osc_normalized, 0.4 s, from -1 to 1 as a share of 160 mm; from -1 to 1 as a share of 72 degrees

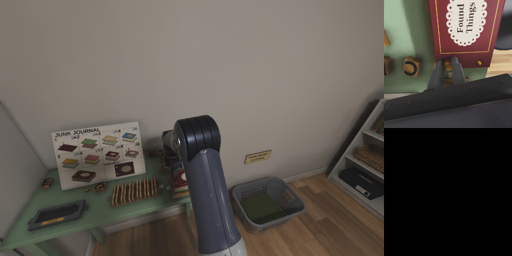R 574 -13 76, 1 0 -100, -99 -14 -1, 16. Base. Camera 24 119 696, 78 -33 -53, -39 -92 0

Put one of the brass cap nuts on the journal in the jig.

[-0.004, -0.002, -0.001, 0.006, 0.004, -0.715, 1.00, 0.000, 0.000, 0.000]
